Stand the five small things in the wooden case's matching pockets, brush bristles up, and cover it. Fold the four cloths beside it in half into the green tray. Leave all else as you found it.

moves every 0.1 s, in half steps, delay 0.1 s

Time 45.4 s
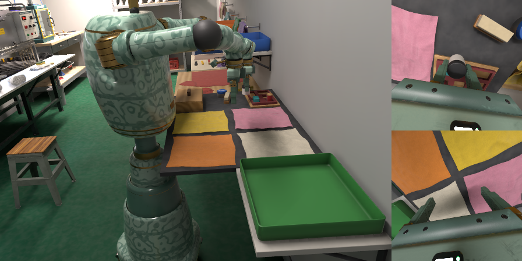C524 R534604557501600500518499598110e507530492 L563623646499600499498501600039e509544682

L591500530
L584504527
L572508522
L545520515
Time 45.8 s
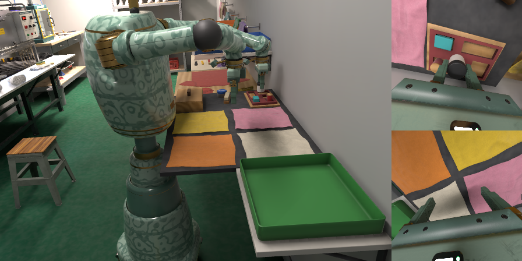C524 R534604557501600500518499598110e507530492 L583624652499600499498501600039e518548670

L522528506
L509524504
L501518502
hold
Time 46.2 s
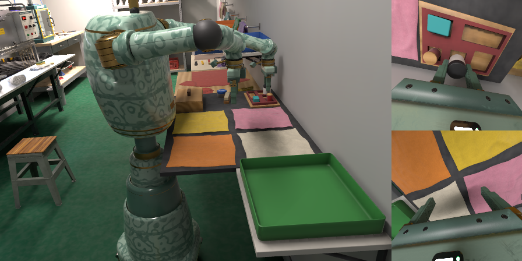C524 R534604557501600501518499598110e507530492 L588629654500600500498500600039e520552666

hold
hold
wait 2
L498502501
L498508501
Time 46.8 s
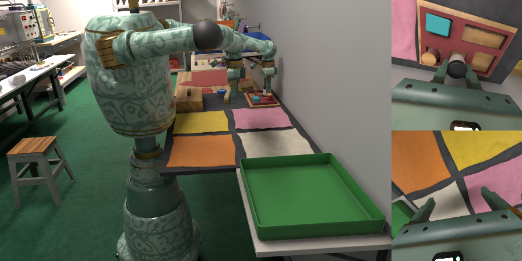C524 R534604556501600501518499598110e507530492 L587630654500600500498500600039e520552666

L498512499
L498514499
L500514500
L500514500
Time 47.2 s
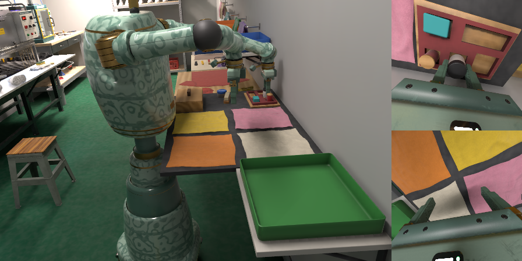C524 R534604556501600501518499598110e507530492 L587633654500600500498500600039e520554665

L498512501
L498508501e501498498
hold
L499500498
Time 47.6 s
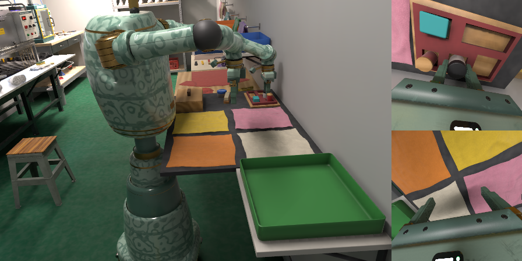C524 R534604556501600501518499598110e507531492 L587635654500600500498500600039e521554664

hold
hold
L498500501500500500512
hold
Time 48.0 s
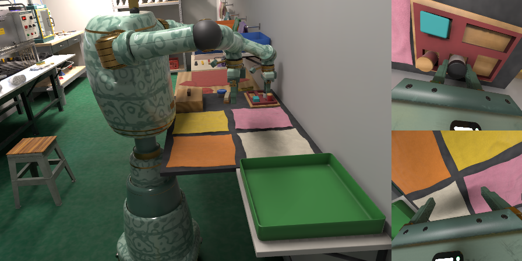C524 R534604556501600501518499598110e507530492 L587635654500600500498500600044e521554664

hold
hold
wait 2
L500490500
L500478500
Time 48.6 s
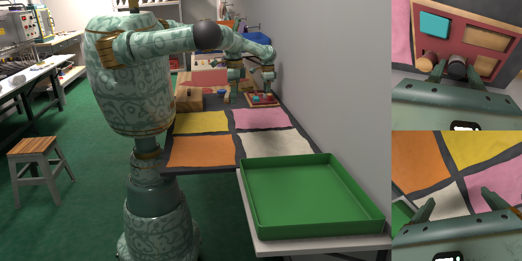C524 R534604556501600501518499598110e507530492 L587635654500600500498500600051e521554664

L498460501
L494448502499502498503
L480452510
L461464519500504500503
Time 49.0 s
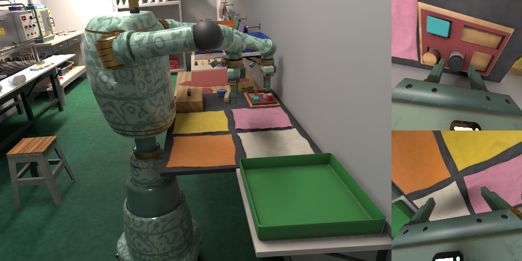C524 R534604556500600501518499598110e507530492 L585625655501600500499500600054e518548670

L438482531501506502500
L422498539499508502504
L412504544498508501500
L410506545500510500504
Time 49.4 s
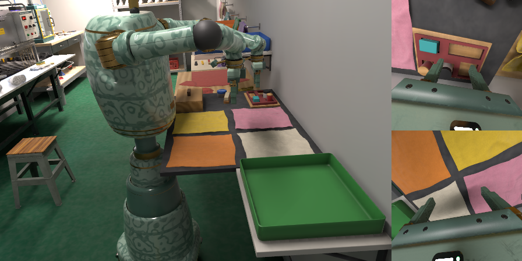C524 R534604557500600501518499598110e507531492 L570623663501600500504500600061e505545686

L410506543501510502500
L410508543499508502504
L410508545499508502500
L410506545501510502503
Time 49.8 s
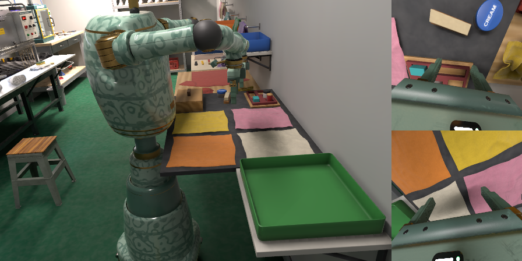C524 R534604556500600501518499598110e507531491 L550625672501600499511500599069e488544698

L410506543501510502500
L416508541501508502500
L433514536500508500500
L449518528500506500500
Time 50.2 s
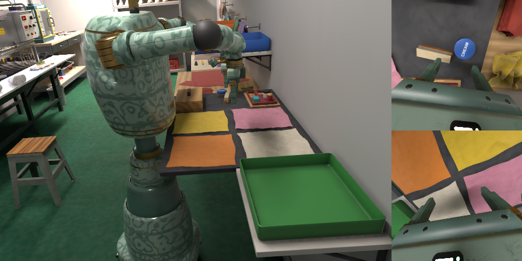C524 R534604557501600501518499598110e507531492 L532627681501600500518500598072e471543704

L470516518501504502500
L488512509501502502503
L497506503
hold
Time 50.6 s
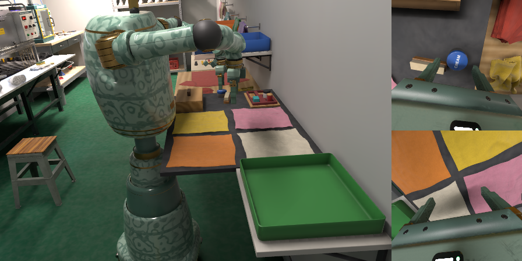C524 R534604556500600501518499598110e507531492 L528630683500600500520500598075e468542705

hold
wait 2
L500504500
L500510500
L498520501
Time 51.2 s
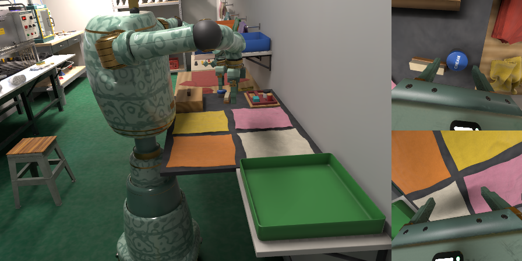C524 R534604557501600501518499598110e507530492 L528631683500600500520500598075e468542704

L500526500
L500528500
L500528500
L500522500
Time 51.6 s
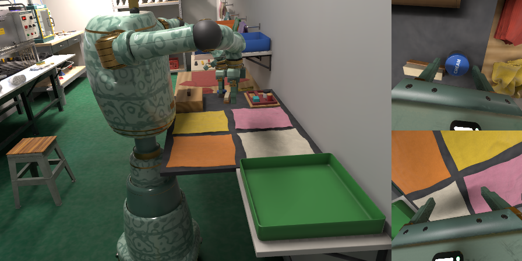C524 R534604557501600501518499598110e507530492 L528637683500600500520500598075e472544704

L500512500
L498504501
hold
L500500500
hold
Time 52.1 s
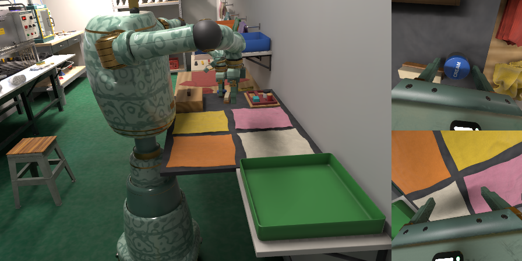C524 R534604557501600501518499598110e507530492 L528639684500600500520500598075e472544703

L500500500500500500495
hold
L498498499500500500495
hold
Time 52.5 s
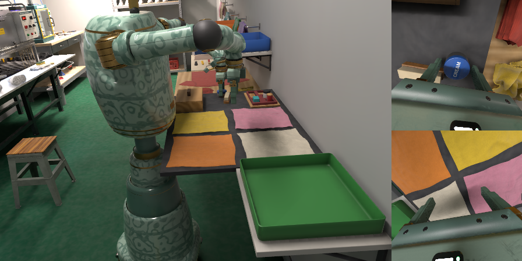C524 R534604557501600501518499598110e507530492 L528639683500600500520500598065e472544703

L500498500500500500495
hold
L500500500500500500495
hold
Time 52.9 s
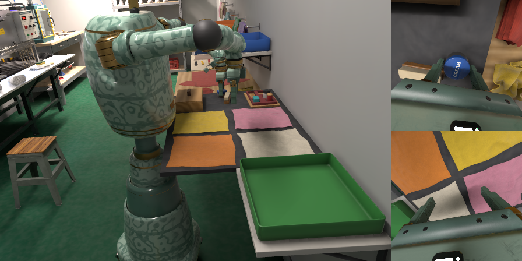C524 R534604557501600501518499598110e507530492 L528639684500600500520500598056e472544703

L500500500500500500495
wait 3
L498490499
L498478499
L500462500
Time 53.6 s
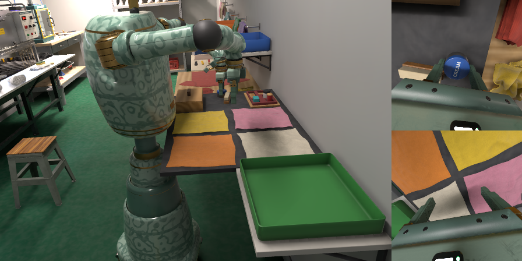C524 R534604557500600501518499598110e507531492 L528638683500600500520500598055e471543704

L504450499
L517450495
L537462492500496500500
L562478485500492500500
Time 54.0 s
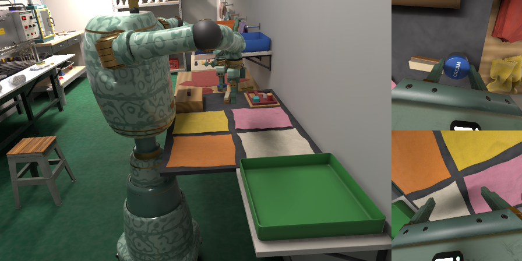C524 R534604557501600501518499598110e507530492 L531628683500600500520500598055e471542704

L580490483500492500500
L590496480500490500500e581506470
L592498480499490498500e583500463
L592496480501490498500e582500458
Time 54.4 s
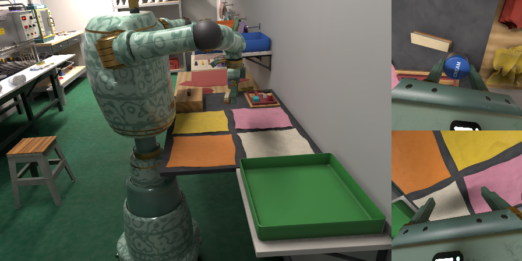C524 R534603557501600500518499598110e507530492 L549626679499600499512501599055e488544697

L590498480501490498500
L592496482499490498500
L592498482499490498500
L588500481502490499500
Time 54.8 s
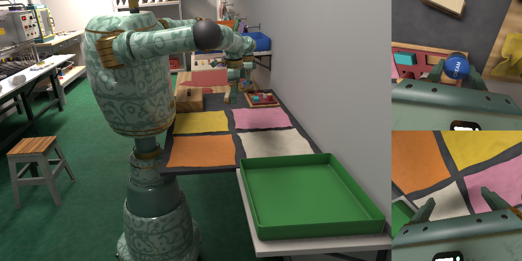C524 R534604557501600500518499598110e507530492 L570626675500600499505501600055e506546685

L578504483502492499500
L557512487501494498500
L533520493
L514520498
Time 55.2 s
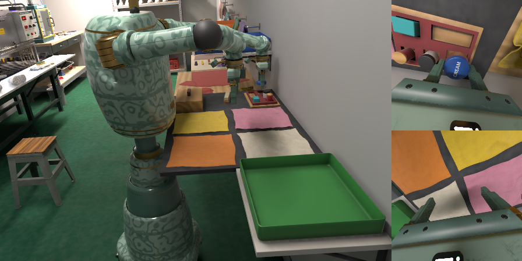C524 R534604556501600501518499598110e507530492 L585628672500600499499501600055e517551671

L502516501
hold
hold
L500498500
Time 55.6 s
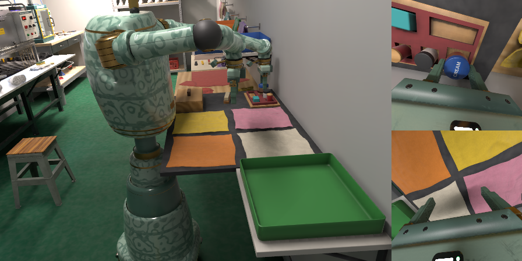C524 R534604557501600501518499598110e507530492 L586631672500600500499500600055e518552670

hold
hold
L498502501
L498506501500498500500
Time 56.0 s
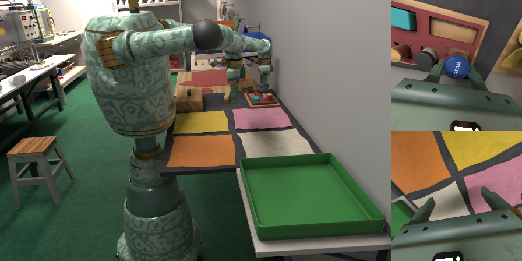C524 R534604557501600501518499598110e507530492 L586631672500600500499500600055e518553670

L498510499
L498514501
L498516501
L500514500
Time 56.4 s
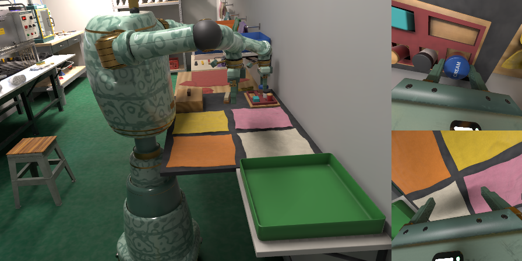C524 R534604556501600501518499598110e507530492 L586634672500600500498500600055e518555669

L499512498
L498508499
L498502501
hold
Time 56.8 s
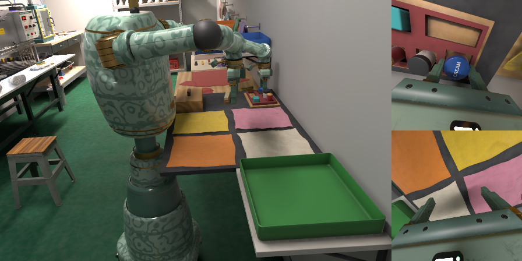C524 R534604556501600501518499598110e507530492 L586636672500600500498500600055e518556668

L500500500
hold
hold
L500500500500500500510
L500500500500500500509
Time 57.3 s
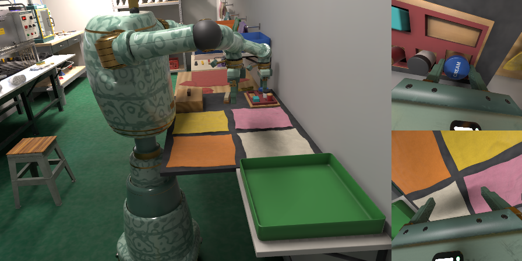C524 R534604556501600501518499598110e507530492 L586636672500600500498500600055e518556667

hold
hold
hold
hold
L498490501
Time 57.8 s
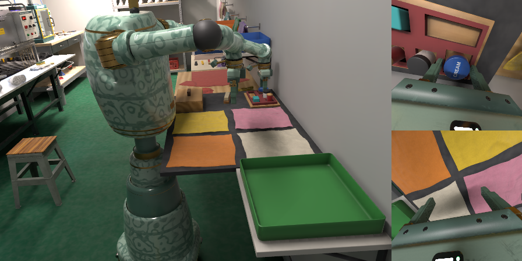C524 R534604556501600501518499598110e507530492 L586636672500600500498500600064e519556667

L498476501
L498460501
L496448499500502500500e495462520
L491452498500508500500e492462523
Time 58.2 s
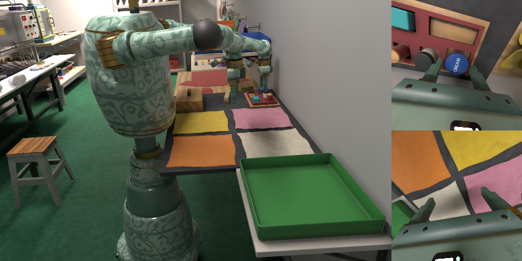C524 R534604557500600501518499598110e507530492 L586628672500600500499500600064e517551671

L482464496501516502497e484478527
L472482497501526502500e476488533
L465494495500532500500e472490536
L463500493500534500500
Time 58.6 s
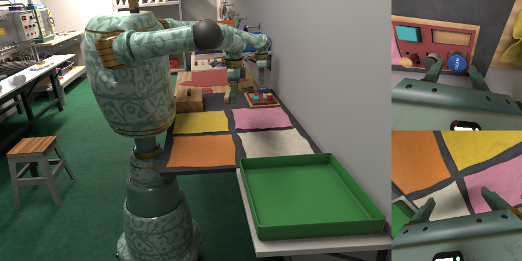C524 R534604557500600501518499598110e507530492 L580624671500600500517500599061e512547678

L463502493498534501497
L461502494498536501500
L461502494500536500500
L461502494501536502500
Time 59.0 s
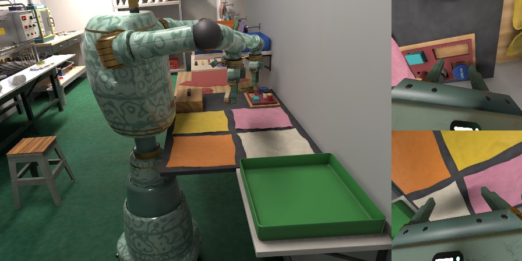C524 R534604557500600501518499598110e507530492 L572624670501600500543500590058e506546685

L463502493501536502497
L463502493500536500500
L463502493500534500500
L461502494500534500500
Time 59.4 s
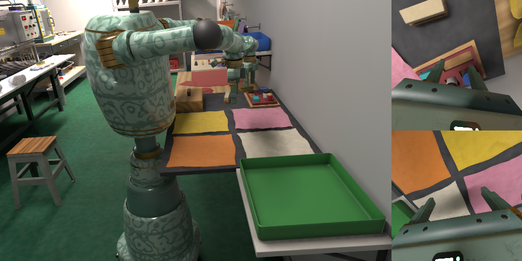C524 R534604557500600501518499598110e507530492 L564625668500600500566499575055e500546690

L461502494498536501497
L463502493498536501500
L463502493501534502500
L463502493501534502500
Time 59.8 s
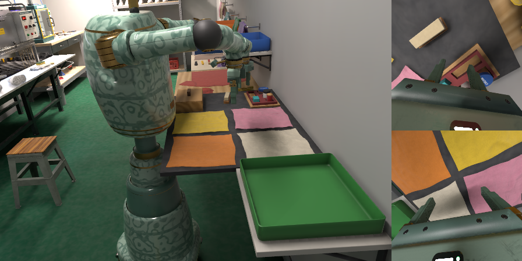C524 R534604557500600501518499598110e507530492 L556625667500600500584500554052e494546694

L463502493500536500497
L463502493500536500500
L461502494500534500500
L461502494500534500500
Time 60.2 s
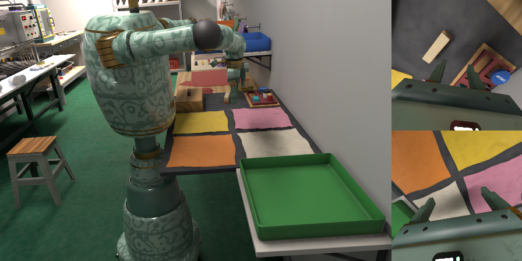C524 R534604557500600501518499598110e507530492 L548626665500600500596499529049e489545697

L463502493500536500497
L463502493500536500500
L463504493500536500500
L465508495501534502500
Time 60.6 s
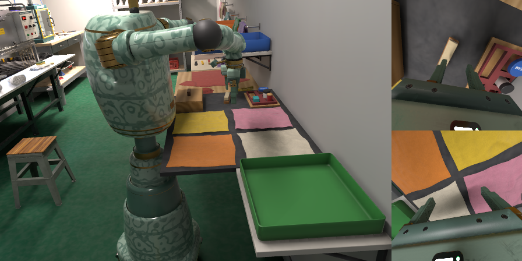C524 R534604557500600501518499598110e507530492 L540627663501600501600499501046e484545700

L470512498499530502500
L477514500498522501500
L485512500500514500500
hold
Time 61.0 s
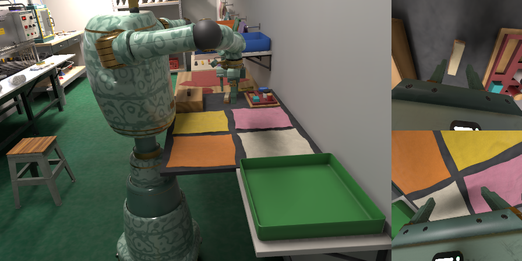C524 R534604557501600501518499598110e507530492 L535630663500600500599500483046e481545700

L498500501500502500500
hold
hold
L499508498
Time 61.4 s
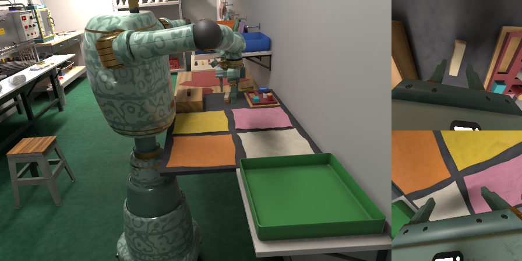C524 R534604557501600501518499598110e507530492 L534630663500600500598500482046e481545701

L499518498
L498528499
L498536499
L498532499
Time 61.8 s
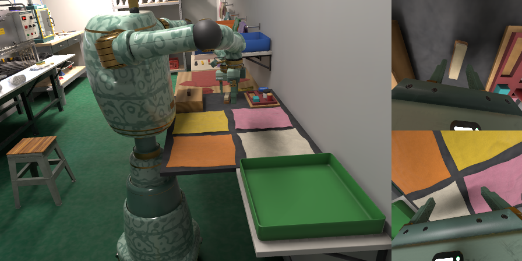C524 R534604557501600501518499598110e507530492 L534636663500600500598500482046e483547700

L498520499
L500508500
L500502500
hold
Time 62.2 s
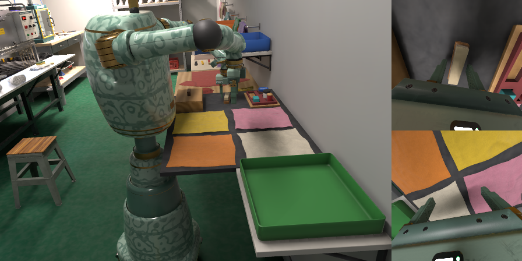C524 R534604557501600501518499598110e507530492 L534639663500600500598500482046e484548699

hold
L498498499500500500497
L498498499500500500497
L500500500500500500497
L500500500500500500497
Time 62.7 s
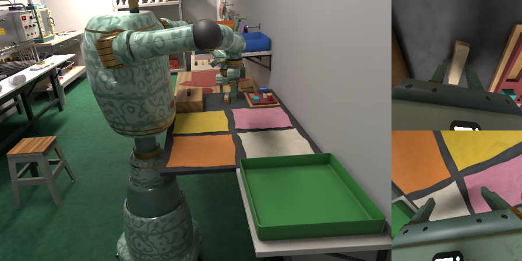C524 R534604556501600501518499598110e507530492 L534639663500600500598500482042e484548699

L500500500500500500497
L500498500500500500497
L498498501500500500497
L498498501500500500497
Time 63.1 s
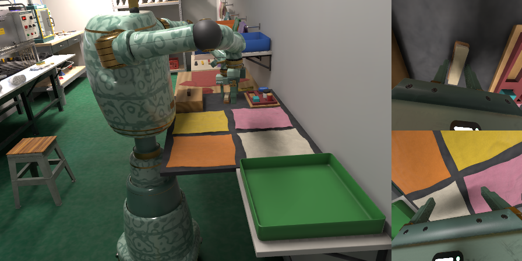C524 R534604557501600501518499598110e507530492 L534639663500600500598500482036e484548699

L500500500500500500497
L499500498500500500497
L499500498500500500497
L500498500500500500497
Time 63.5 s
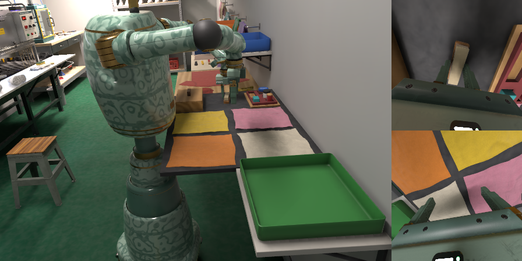C524 R534604557501600501518499598110e507530492 L534639663500600500598500482030e484548699

L498498501500500500497
hold
L498500501500500500497
L500500500500500500497
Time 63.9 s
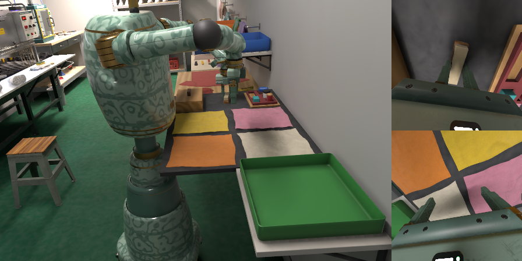C524 R534604556501600501518499598110e507530492 L534639663500600500598500482026e484548699

L500500500500500500497
L500500500500500500497
hold
L500500500500500500497
L500492500500500500497
L500482500500500500497
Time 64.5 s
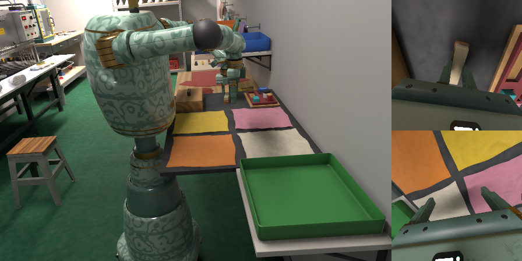C524 R534604557501600501518499598110e507530492 L534638663500600500598500482024e484547699

L500468500500500500497
L502454501500500500497
L517456502500498500497
L535468501500494500497
